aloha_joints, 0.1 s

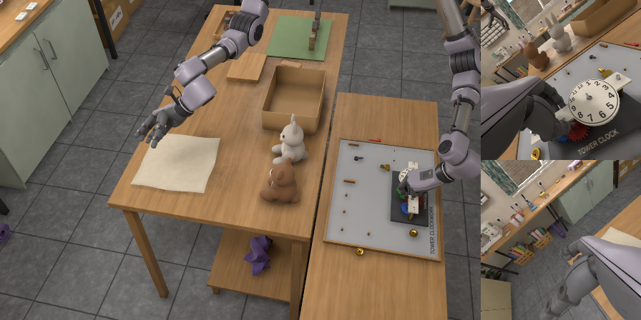R joints 48 -1 53 140 68 -34, 774 -276 354, 87 -8 -49, -31 -86 -40, 96, tips 15 -12 123, 26 105 124, 5 106 125, -16 106 122, -40 102 103. L joints -3 36 75 77 -74 -90, 333 427 80, -4 -3 -100, -33 94 -1, 24, tips 15 -28 124, 22 -67 125, 5 -67 125, -12 -43 56, -28 -40 51. Torso joints 675. Base. Camera 1383 535 1305, -53 -41 -74, -55 83 -6
[-0.056, 0.627, 1.301, 1.342, -1.284, -1.576, 0.25, 0.015, -0.028, 0.124, 0.022, -0.067, 0.125, 0.005, -0.067, 0.125, -0.012, -0.043, 0.056, -0.028, -0.040, 0.051, 0.839, -0.023, 0.925, 2.437, 1.195, -0.597, 1.00, 0.015, -0.012, 0.123, 0.026, 0.105, 0.124, 0.005, 0.106, 0.125, -0.016, 0.106, 0.122, -0.040, 0.102, 0.103, 0.675, 0.000, 0.000, 0.000]

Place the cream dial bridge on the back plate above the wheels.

[-0.050, 0.622, 1.289, 1.337, -1.285, -1.582, 0.09, 0.020, -0.063, 0.110, 0.020, -0.048, 0.119, 0.005, -0.051, 0.118, -0.012, -0.043, 0.056, -0.028, -0.040, 0.051, 0.839, -0.023, 0.924, 2.437, 1.195, -0.597, 1.00, 0.015, -0.012, 0.123, 0.026, 0.105, 0.124, 0.005, 0.106, 0.125, -0.016, 0.106, 0.122, -0.040, 0.102, 0.103, 0.675, 0.000, 0.000, 0.000]
